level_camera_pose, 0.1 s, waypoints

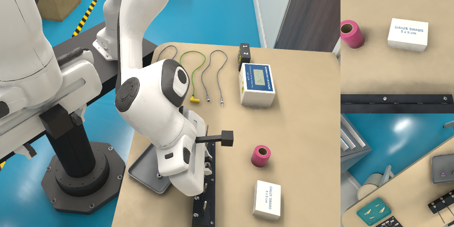R -193 380 292, 0 100 0, 67 0 74, 80. L 90 601 368, 61 79 -7, -11 0 -99, 17. Camera 725, 0 75 66, 100 0 0
R452595323500600500567500574080 L522650342561579493489500401017

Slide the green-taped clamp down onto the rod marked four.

L522652342561579493489500401011
